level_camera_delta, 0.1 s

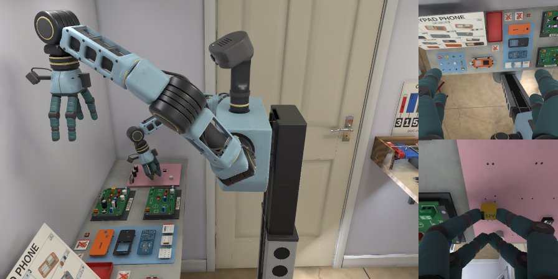R -257 772 1327, 34 94 1, -3 0 100, 14, tips 18 -15 131, 19 16 131, -19 6 131, -19 -6 130. L -318 279 718, 0 100 0, 5 0 100, 112, tips 19 66 131, 19 -66 131, -19 -66 131, -19 66 131. Base. Camera 813, 0 41 91, 100 0 0

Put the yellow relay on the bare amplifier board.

R518481468500500500486t500506498i500488496m500490495r500510495 L500500500500500500500 B500500500
